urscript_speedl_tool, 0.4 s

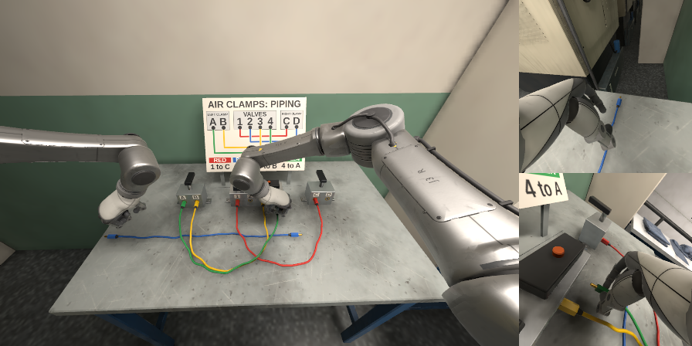R 66 545 436, 0 100 5, 100 0 -1, 0, tips 18 40 122, 20 62 122, 7 49 68, -11 46 60. L -408 466 363, -12 94 32, 78 -11 62, 14, tips 16 -29 122, 18 -72 124, 7 -47 80, -11 -43 71. Base. Camera 579, 0 63 78, 100 0 0

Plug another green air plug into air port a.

speedl(in_tool([0.057, -0.002, 0.005, 0.00, 0.01, 0.00]), a=5) # right
rq_move(255) # right
set_thumb([0.000, 0.000, 0.000]) # right
set_index([0.000, 0.000, 0.000]) # right
set_middle([0.000, 0.000, 0.000]) # right
set_ring([0.000, 0.000, 0.000]) # right
speedl(in_tool([0.000, 0.000, 0.000, 0.00, 0.00, 0.00]), a=5) # left
rq_move(221) # left
set_thumb([0.000, 0.000, 0.000]) # left
set_index([0.000, 0.000, 0.000]) # left
set_middle([0.000, 0.000, 0.000]) # left
set_ring([0.000, 0.000, 0.000]) # left
set_base([0.000, 0.000, 0.000])
